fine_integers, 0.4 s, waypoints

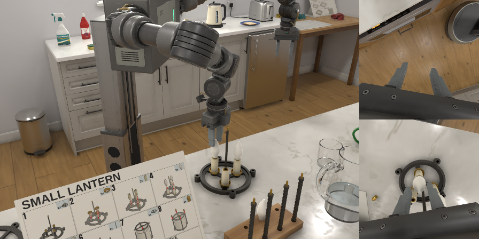R 394 -280 145, 0 0 -100, 39 92 0, 34. L 589 402 271, 0 0 -100, -99 -13 0, 50. Base. Camera 582 -1282 759, -27 84 -46, 96 29 -2
39437,-28022,14469,-6203,-30761,-64,3407,58893,40198,27105,23564,-20776,-50,4973,0,0,0

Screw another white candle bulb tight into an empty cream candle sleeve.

39477,-27986,14538,-4253,-31084,-78,1406,58894,40217,27108,23562,-20776,-47,4973,-1,0,0
